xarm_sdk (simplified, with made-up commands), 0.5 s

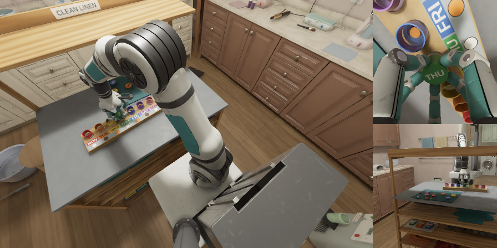R 563 190 72, 2 1 -100, -15 99 1, 36, tips 0 -27 146, 26 -8 146, 15 22 146, -15 20 146, -24 -8 146. Base. Camera -2 148 676, 43 -30 -85, -58 -82 0
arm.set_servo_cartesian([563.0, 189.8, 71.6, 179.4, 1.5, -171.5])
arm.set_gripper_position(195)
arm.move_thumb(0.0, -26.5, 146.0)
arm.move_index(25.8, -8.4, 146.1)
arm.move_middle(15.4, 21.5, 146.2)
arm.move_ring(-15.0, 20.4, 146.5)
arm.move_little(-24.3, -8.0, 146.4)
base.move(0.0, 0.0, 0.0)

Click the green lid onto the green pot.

arm.set_servo_cartesian([561.6, 189.9, 61.6, 179.8, 1.7, -171.5])
arm.set_gripper_position(110)
arm.move_thumb(0.0, -14.4, 140.9)
arm.move_index(8.7, -2.4, 137.9)
arm.move_middle(4.3, 6.3, 137.9)
arm.move_ring(-3.8, 5.3, 137.2)
arm.move_little(-7.1, -2.0, 137.1)
